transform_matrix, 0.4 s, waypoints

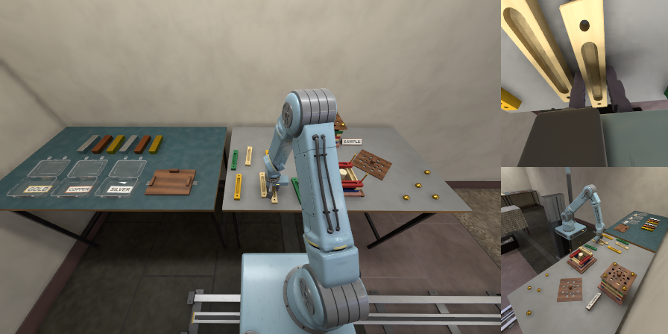R 486 85 15, -1 0 -100, 2 -100 0, 27. Base. Camera 18 184 713, 66 0 -75, 0 -100 0
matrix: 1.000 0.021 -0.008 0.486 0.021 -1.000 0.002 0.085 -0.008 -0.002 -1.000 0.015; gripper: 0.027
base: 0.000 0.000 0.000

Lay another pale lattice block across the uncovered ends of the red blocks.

matrix: 1.000 0.021 -0.003 0.486 0.021 -1.000 0.002 0.085 -0.003 -0.002 -1.000 0.029; gripper: 0.017
